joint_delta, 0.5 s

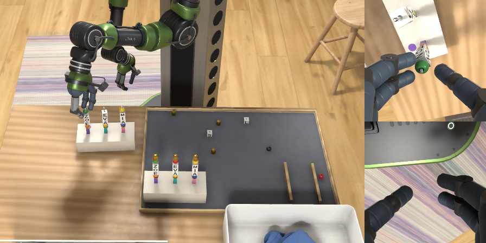R joints -20 -12 37 14 -64 10, 73 -199 505, 0 0 -100, 100 0 0, 27, tips 0 -23 145, 12 22 147, -12 22 147. L joints -13 15 102 -19 -81 -153, 594 143 974, 0 -1 -100, 95 31 0, 21, tips 0 19 146, 12 -19 147, -12 -19 147. Torso joints 684. Base. Camera 1283 1043 2102, -54 -42 -73, -63 78 2

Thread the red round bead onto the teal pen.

R500500500500500500499t500500500i500500500m500500500 L508517519505464506499t500500500i500500500m500500500 B500500500
